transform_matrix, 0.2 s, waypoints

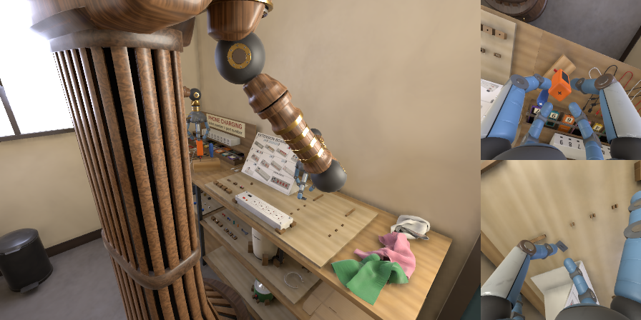R 649 -243 93, -1 0 -100, -17 99 0, 26, tips 0 -23 179, 146 0 157, 0 23 179, -145 0 158. L 578 529 250, -1 -2 -100, -80 60 -1, 58, tips 0 39 179, 39 0 178, 0 -39 179, -38 0 178. Camera -393 -626 677, 72 58 -37, 63 -78 0
right matrix: -0.985 -0.171 -0.009 0.649 -0.171 0.985 -0.004 -0.243 0.010 -0.002 -1.000 0.093; gripper: 0.026; thumb: 0.000 -0.023 0.179; index: 0.146 0.000 0.157; middle: 0.000 0.023 0.179; ring: -0.145 0.000 0.158
left matrix: -0.600 -0.800 -0.005 0.578 -0.800 0.600 -0.017 0.529 0.017 -0.006 -1.000 0.250; gripper: 0.058; thumb: 0.000 0.039 0.179; index: 0.039 0.000 0.178; middle: 0.000 -0.039 0.179; ring: -0.038 0.000 0.178

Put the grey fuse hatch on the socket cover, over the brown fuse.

right matrix: -0.985 -0.171 -0.005 0.653 -0.171 0.985 -0.002 -0.232 0.005 -0.001 -1.000 0.085; middle: 0.000 0.023 0.178
left matrix: -0.600 -0.800 -0.005 0.578 -0.800 0.600 -0.016 0.529 0.016 -0.006 -1.000 0.250; gripper: 0.059; index: 0.038 0.000 0.178; ring: -0.038 0.000 0.179
